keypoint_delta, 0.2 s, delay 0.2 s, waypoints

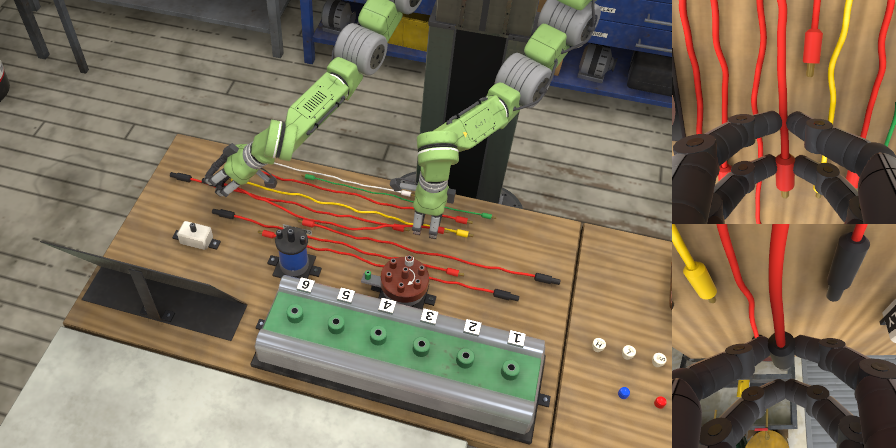R -314 1356 1184, -68 71 20, -28 0 -96, 12, tips 18 -15 145, 18 13 145, -18 5 145, -18 -4 145. L 175 1366 1043, -1 100 0, 27 0 96, 2, tips 18 9 146, 18 -9 145, -18 -11 146, -18 14 146. Base. Camera 2252, -2 79 61, 100 2 0

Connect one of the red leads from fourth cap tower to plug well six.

R522474496507511484512510508t500522489i500470483m500470480r500531479 L511480496478500492482499501t500478488i500531481m500532481r500466481 B500500500
